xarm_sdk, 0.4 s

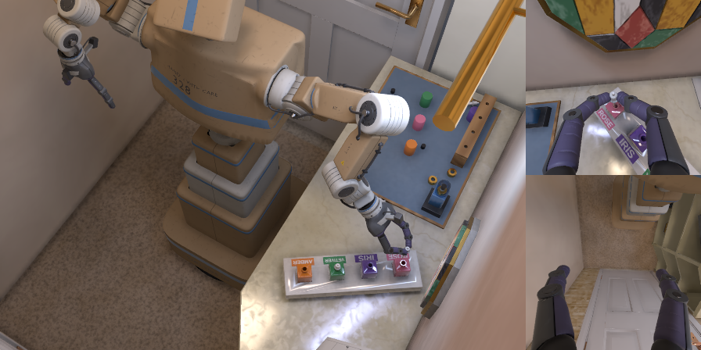R 283 -226 1210, 0 0 -100, 0 100 0, 126, tips 0 -74 146, 0 74 147. L 177 676 1018, 4 75 -66, 100 -6 0, 6, tips 0 12 146, 0 -11 146. Base. Camera 880 699 2571, -40 -26 -88, -51 86 -2
right.set_servo_cartesian([283.3, -225.6, 1209.5, -179.9, -0.1, -180.0])
right.set_gripper_position(850)
right.move_thumb(0.0, -74.4, 146.1)
right.move_index(0.0, 73.7, 146.7)
left.set_servo_cartesian([177.1, 675.9, 1017.7, -179.8, -48.7, 86.4])
left.set_gripper_position(42)
left.move_thumb(0.0, 12.1, 146.0)
left.move_index(0.0, -10.7, 146.4)
base.move(0.0, 0.0, 0.0)

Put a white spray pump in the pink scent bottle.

right.set_servo_cartesian([281.5, -225.3, 1210.1, -179.9, 0.0, -180.0])
right.move_index(0.0, 73.6, 146.8)
left.set_servo_cartesian([180.8, 683.6, 1006.4, -180.0, -51.1, 88.1])
left.set_gripper_position(0)
left.move_thumb(0.0, 3.9, 142.6)
left.move_index(0.0, 2.9, 140.2)
